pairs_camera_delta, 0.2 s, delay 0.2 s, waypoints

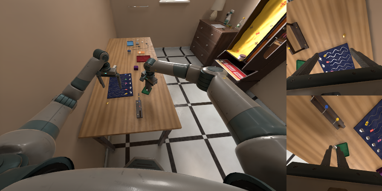R 41 -54 829, -2 55 84, -67 -63 40, 19. L -253 -73 775, 0 63 78, -100 -6 5, 128. Camera 730, 0 -63 -78

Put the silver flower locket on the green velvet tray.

R: position x=-5 y=-26 z=+57 rotation rx=+6.7 ry=-4.4 rz=-17.5 grip=-5 | L: position x=+1 y=+0 z=-1
